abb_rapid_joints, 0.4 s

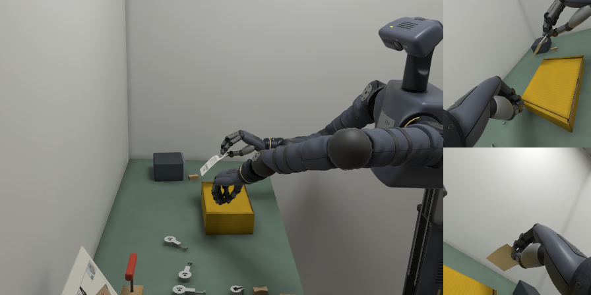R joints 23 42 -46 121 137 49 -99, 587 -155 1051, 86 9 -50, 50 5 86, 0, tips 15 42 124, 21 54 125, 4 53 125, -12 50 121, -28 51 109. L joints 103 38 -123 103 54 -21 61, 583 67 989, 9 -23 -97, -80 56 -21, 0, tips 15 -42 124, 21 -51 126, 4 -50 125, -12 -51 122, -27 -53 109. Torso joints 739. Base. Camera 646 1471 1678, -3 -94 -35, -100 1 4
T_ROB_R: MoveAbsJ [22.9,42.1,-46.2,121.0,137.4,48.9,-99.5], vmax, fine, tool0;
T_ROB_R: g_MoveTo 0.0;
T_ROB_R: Set_thumb [15.0,42.1,123.6];
T_ROB_R: Set_index [21.2,53.9,124.9];
T_ROB_R: Set_middle [3.9,53.0,124.9];
T_ROB_R: Set_ring [-12.5,50.0,120.9];
T_ROB_R: Set_little [-28.0,51.4,109.1];
T_ROB_L: MoveAbsJ [103.0,38.1,-122.8,102.9,53.9,-20.6,61.3], vmax, fine, tool0;
T_ROB_L: g_MoveTo 0.0;
T_ROB_L: Set_thumb [14.5,-41.7,124.0];
T_ROB_L: Set_index [21.4,-51.3,125.9];
T_ROB_L: Set_middle [4.4,-49.7,125.0];
T_ROB_L: Set_ring [-12.2,-51.2,122.0];
T_ROB_L: Set_little [-27.5,-52.6,109.2];
Set_torso [738.6];
Set_base [0.0,0.0,0.0];

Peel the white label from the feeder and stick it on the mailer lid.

T_ROB_R: MoveAbsJ [24.2,29.1,-53.1,118.9,131.3,56.4,-105.7], vmax, fine, tool0;
T_ROB_R: g_MoveTo 0.2;
T_ROB_R: Set_thumb [15.9,50.1,120.8];
T_ROB_R: Set_index [20.4,48.8,122.6];
T_ROB_R: Set_middle [4.5,49.2,122.9];
T_ROB_R: Set_ring [-11.9,49.8,120.6];
T_ROB_R: Set_little [-27.9,52.0,109.1];
T_ROB_L: MoveAbsJ [103.0,38.0,-122.7,102.9,53.8,-20.7,61.4], vmax, fine, tool0;
T_ROB_L: Set_thumb [14.7,-44.0,123.2];
T_ROB_L: Set_index [20.6,-48.5,125.0];
T_ROB_L: Set_middle [3.9,-48.7,124.6];
T_ROB_L: Set_ring [-12.2,-51.8,122.0];
T_ROB_L: Set_little [-27.4,-53.4,109.2];
